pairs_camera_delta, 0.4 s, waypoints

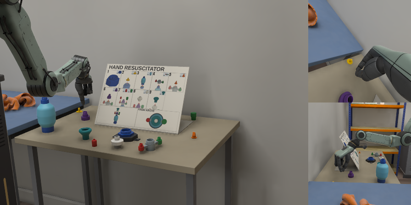R -366 -8 2025, 3 94 34, -6 -34 94, 0, tips 19 48 148, 23 62 150, 8 53 86, -13 49 77. Base. Camera 1328, -4 -97 -25

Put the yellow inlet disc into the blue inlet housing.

position x=-30 y=-16 z=+55 rotation rx=+1.0 ry=+24.6 rz=+6.6 grip=+11 thumb thumb_x=+0 thumb_y=-13 thumb_z=+0 index index_x=-2 index_y=+15 index_z=+1 middle middle_x=+0 middle_y=-1 middle_z=+2 ring ring_x=+0 ring_y=+0 ring_z=+2
